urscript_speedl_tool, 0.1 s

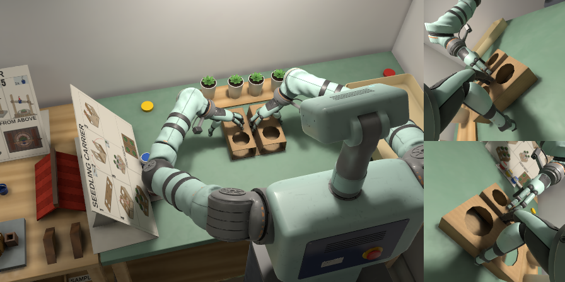R 205 1321 1027, 11 99 3, -97 11 -22, 81, tips 13 -4 105, 18 91 103, 3 91 104. L 63 1307 993, 10 99 3, -97 10 -22, 81, tips 13 13 101, 18 -92 103, 3 -93 103. Base. Camera 1363, 1 81 59, 100 -1 0

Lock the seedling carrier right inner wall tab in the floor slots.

speedl(in_tool([0.000, 0.000, 0.000, 0.00, 0.00, 0.00]), a=5) # right
rq_move(45) # right
set_thumb([0.000, 0.012, 0.000]) # right
set_index([0.001, -0.013, 0.000]) # right
set_middle([0.000, 0.000, 0.000]) # right
speedl(in_tool([0.000, 0.000, 0.000, 0.00, 0.00, 0.00]), a=5) # left
rq_move(0) # left
set_thumb([0.000, 0.000, 0.000]) # left
set_index([0.000, 0.000, 0.000]) # left
set_middle([0.000, 0.000, 0.000]) # left
set_base([0.000, 0.000, 0.00])
